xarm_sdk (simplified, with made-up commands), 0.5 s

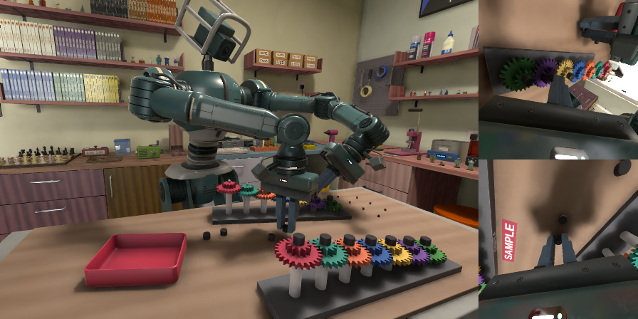R 553 -105 37, 0 1 -100, -96 -26 0, 15. L 518 42 81, -33 -60 -73, -38 -62 68, 0. Base. Camera 864 -470 278, -78 59 -20, 60 80 2
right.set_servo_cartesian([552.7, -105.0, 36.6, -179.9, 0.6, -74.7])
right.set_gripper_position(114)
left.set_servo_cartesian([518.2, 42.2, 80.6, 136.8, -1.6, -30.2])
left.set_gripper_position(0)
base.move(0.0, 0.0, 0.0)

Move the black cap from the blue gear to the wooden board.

right.set_servo_cartesian([554.8, -104.2, 26.9, -180.0, 0.6, -74.7])
right.set_gripper_position(0)
left.set_servo_cartesian([518.2, 43.0, 63.2, 138.1, -1.0, -30.1])
base.move(0.1, -0.1, 0.0)
